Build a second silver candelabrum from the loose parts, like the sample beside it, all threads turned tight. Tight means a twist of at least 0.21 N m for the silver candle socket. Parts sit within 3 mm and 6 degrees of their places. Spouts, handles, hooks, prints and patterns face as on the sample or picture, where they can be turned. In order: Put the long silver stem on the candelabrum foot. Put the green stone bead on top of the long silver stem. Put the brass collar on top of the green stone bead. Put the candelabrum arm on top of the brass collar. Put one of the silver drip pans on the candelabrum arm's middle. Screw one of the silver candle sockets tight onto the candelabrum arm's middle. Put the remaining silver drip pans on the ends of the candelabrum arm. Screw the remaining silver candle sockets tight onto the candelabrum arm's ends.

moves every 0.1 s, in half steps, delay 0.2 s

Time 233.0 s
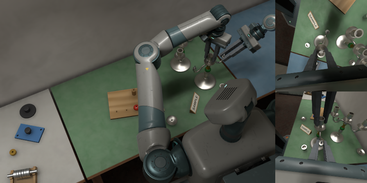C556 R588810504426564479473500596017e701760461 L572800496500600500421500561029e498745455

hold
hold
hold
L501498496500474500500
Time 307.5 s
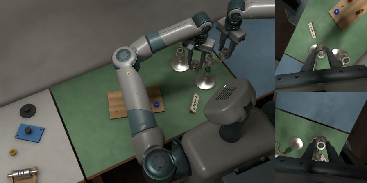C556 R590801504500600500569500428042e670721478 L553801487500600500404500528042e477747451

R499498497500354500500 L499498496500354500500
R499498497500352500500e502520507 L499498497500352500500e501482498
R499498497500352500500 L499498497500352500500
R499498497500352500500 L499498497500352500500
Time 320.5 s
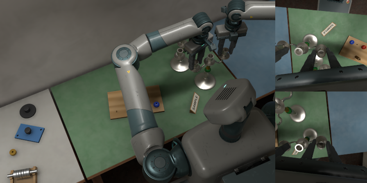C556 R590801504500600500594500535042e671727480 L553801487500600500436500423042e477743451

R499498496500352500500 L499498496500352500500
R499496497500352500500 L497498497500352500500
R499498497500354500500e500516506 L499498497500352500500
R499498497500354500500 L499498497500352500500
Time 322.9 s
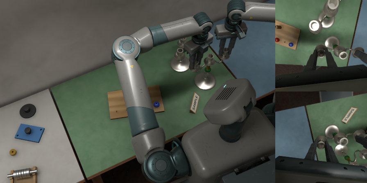C556 R590801504500600500400500493029e672736483 L553801487500600500583500556029e478729448

R499498497500640500500 L499498496500640500500
R499498497500642500500e497484497 L499498496500642500500
R499498497500644500500 L499498496500644500500
R499498497500644500500 L499498496500644500500e498526506
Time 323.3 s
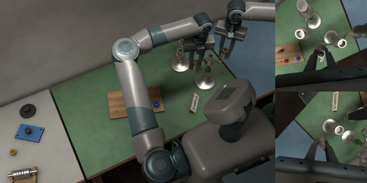C556 R590801504500600500420500559029e672734482 L553801487500600500599500489029e477734449

R499498497500646500500 L499498496500646500500
R499498497500646500500e497484497 L499498497500646500500
R499498497500644500500 L499498497500646500500
R499498497500644500500 L499498497500644500500
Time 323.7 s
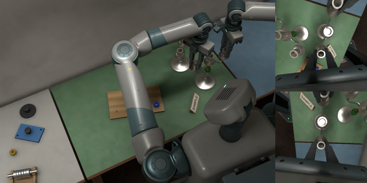C556 R590801504500600500487500599029e672731481 L553801487500600500561500421029e477738450

R499498497500644500500e495482496 L499498497500644500500e503524505
R499498497500644500500 L499498497500644500500
R499498497500644500500 L499498497500644500500
R499498497500644500500e495480496 L499498497500644500500
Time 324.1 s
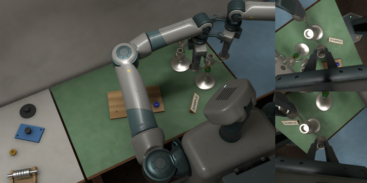C556 R590801504500600500562500579029e671728480 L553801487500600500486500401029e477742451

R499498497500646500500 L499498497500644500500
R499498497500646500500 L499498497500644500500e505512504
R499498497500646500500 L499498497500646500500
R499498497500644500500e493478496 L499498497500646500500
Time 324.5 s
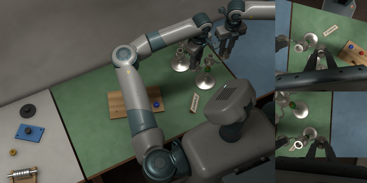C556 R590801504500600500599500510029e671725480 L553801487500600500419500441029e477745451

R499498497500620500500 L499498497500622500500
R499498497500578500500 L499498497500578500500
hold
hold
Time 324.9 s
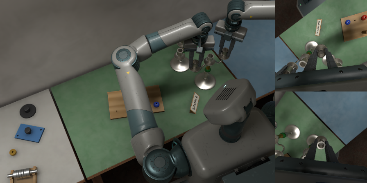C556 R590801504500600500580500440029e670722479 L553801487500600500401500512029e477747451

hold
hold
R499498497500500500512 L499498497500500500512
hold
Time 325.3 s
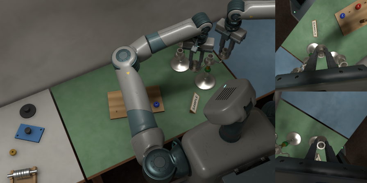C556 R590801504500600500574500432029e670722479 L553801487500600500402500522029e477747451

hold
hold
R499496496500492500500 L499496496502492501500
R499496496500454500500 L499496496502454501500
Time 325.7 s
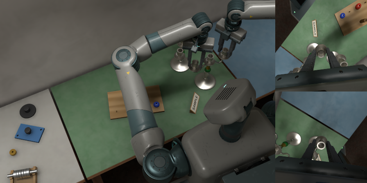C556 R590801504500600500574500432041e670722479 L553801487500600500402500522041e477747451

R499498496500412500500e500514506 L499498497500412500500
R499498497500378500500 L499498497500378500500
R499498497500360500500 L499498497500360500500e503486499
R499498497500354500500 L499498497500354500500
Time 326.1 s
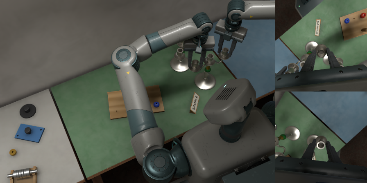C556 R590801504500600500593500464041e671724479 L553801487500600500401500484041e477746451

R499498497500352500500e502520507 L499498497500352500500
R499498497500354500500 L499498496500352500500e499480496
R499498497500354500500 L499498497500352500500
R499498497500352500500 L499498497500354500500
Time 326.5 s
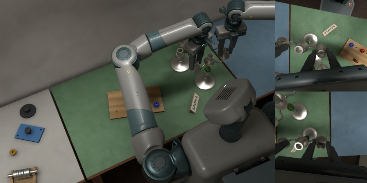C556 R590801504500600500590500543041e671727480 L553801487500600500443500417041e477743451

R499498497500352500500e502520507 L499498497500354500500
R499498497500352500500 L499498497500352500500
R499498496500352500500 L499498497500352500500e503480497
R499498496500352500500 L499498496501352498500
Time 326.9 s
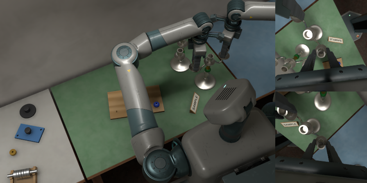C556 R590801504500600500530500595041e671730481 L553801487499600500521500402041e477740450

R499498496500352500500e501516504 L499498496500352500500e502474494
R499498497500352500500 L499498497500352500500
R499498497500352500500 L499496497500352500500
R499498497500354500500e498516506 L499498496500352500500e504474495
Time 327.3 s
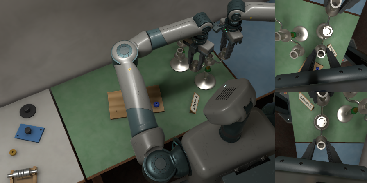C556 R590801504500600500451500587041e672733482 L553801487500600500586500449041e477736449

R499498497500354500500 L499498497502354501500
R499496497500352500500 L499498497500354500500
R499498497500360500500e498514506 L499498497501360498500e506472494
R499498497500398500500 L499498497501398498500
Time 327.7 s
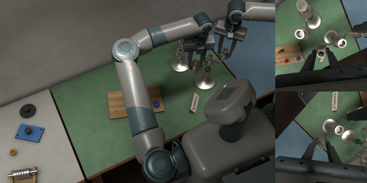C556 R590801504500600500403500524041e672736483 L553801487499600500596501528041e478731448

R499498497500442500500 L499498496500442500500
L499498496500476500500
hold
L499498497
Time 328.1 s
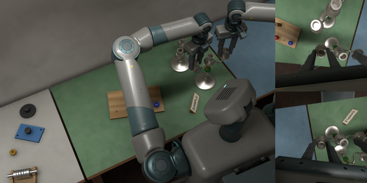C556 R590801504500600500402500480041e672736483 L553801487500600500575500566041e478728447

R499498497500500500460 L499498497500500500460
hold
hold
hold
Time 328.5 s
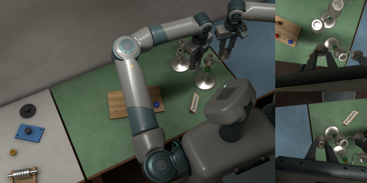C556 R590801504500600500402500479029e672736483 L553801487500600500574500567030e478728447

R499498496500508500500 L499498497500508500500
R499498496500544500500 L499498497500544500500
R499498496500588500500 L499498497500588500500
R499498497500620500500e496488499 L499498497500622500500
R499498497500636500500 L499498497500636500500
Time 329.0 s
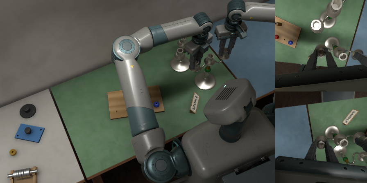C556 R590801504500600500400500491029e672736483 L553801487500600500581500558030e478730448

R499498497500642500500 L499498497500642500500e499530508
R499498497500644500500 L499498497500644500500
R499498497500644500500e495480496 L501498498500644500500
R499498497500644500500 L501498498500644500500
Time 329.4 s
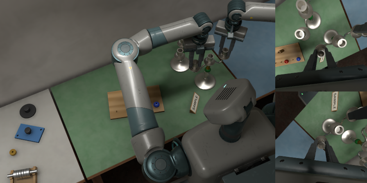C556 R590801504500600500420500560029e672734482 L553801487500600500599500488030e477735449

R499498497500644500500 L501498498500644500500e504528508
R499498497500646500500 L501498496500644500500
R499498497500646500500 L501498496500644500500
R499498497500646500500e492484497 L501498496500646500500e502522507
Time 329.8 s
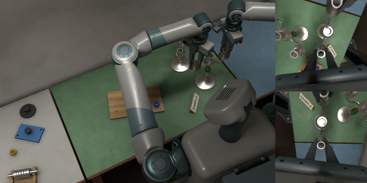C556 R590801504500600500488500599029e672731481 L553801487500600500560500420030e477739450

R499498497500644500500 L499498496500646500500
R499498497500644500500 L499498497500646500500
R499498497500646500500e492480497 L499498496500646500500e505518504
R499498497500648500500 L502498494500646500500
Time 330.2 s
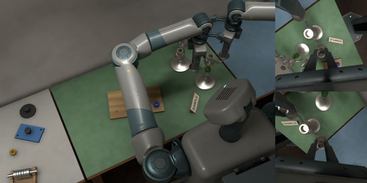C556 R590801504500600500562500578030e672729481 L553801487500600500485500401030e477742451

R499498496500648500500 L501498492500646500500
R497498497500648500500e493478496 L501498492500648500500
R496498499500648500500 L499498491500650500500
R492498499502640501500 L500498494500642500500e505514504
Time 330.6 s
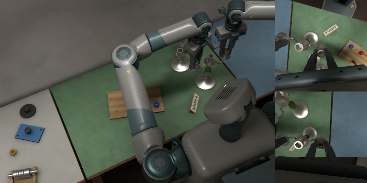C556 R591801504500600500600500510030e671725480 L553801488500600501420500441030e477745451

R490498499502602501500 L501498496500604500500
R487498500502562501500
R484500499 L513498498
hold
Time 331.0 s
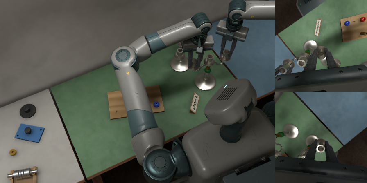C556 R592801504502600499584498445029e671723479 L551801487499600500400499505030e476747451

L517498499501508496500
hold
R479500499503504505500
hold
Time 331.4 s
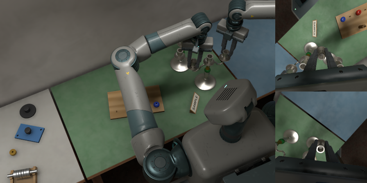C556 R593801504502600499580498440028e671722479 L551801487498600500401498511030e476747451

L518498497
R484500499503502505500 L513498498
R492500497503500505500 L505498497501502496500
R494500498503500505520 L501498498501500496519
hold
R499502497
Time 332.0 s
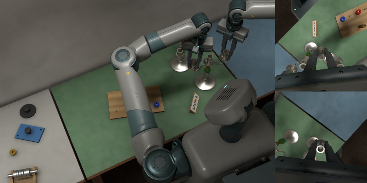C556 R592801504501600499580499441033e671723478 L551801487499600500401499512047e476747451

hold
R501488496 L499490496
R501474496 L499476496
R503450499 L497450495e502466494
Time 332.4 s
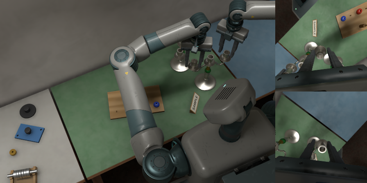C556 R592801504500600500580500440048e672723478 L551801487500600500401500511049e476747451

R506420500 L492422493e502430488
R519402506 L477402486e489412477
R540398518 L458398475
R552416522501500498522 L447414470500500500522e458440469
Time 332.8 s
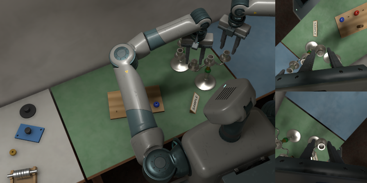C556 R593791505500600500580500440048e673720476 L550791487500600500401499511049e475738449

R550438521 L446438471e456444466
R537462516 L461462478e467454472
R520480509 L475480487e482470484
R509490503 L490490492e494488494
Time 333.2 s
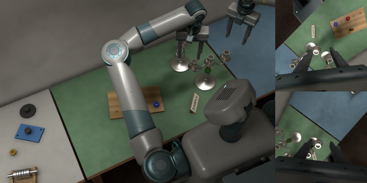C556 R601780508500600500580500440070e678719472 L542780483500600501401500511071e468728444

Le500498500
hold
R499498496500500500500
hold
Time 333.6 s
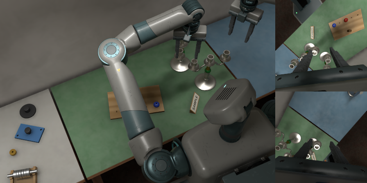C556 R602779509500600500580500440070e678718471 L541779482500600500401499511071e467726443

hold
hold
hold
hold
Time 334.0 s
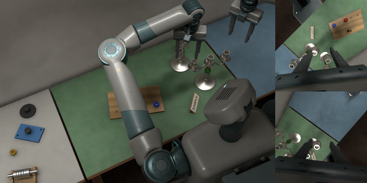C556 R602779509500600500580500440070e678719471 L541779482499600500401499511071e467726443

hold
hold
hold
hold
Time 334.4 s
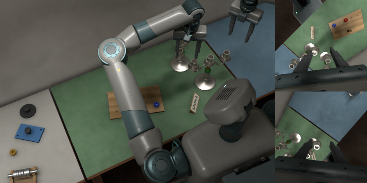C556 R602779509500600500580500440070e678719471 L541779482499600500401499511071e467726443

done
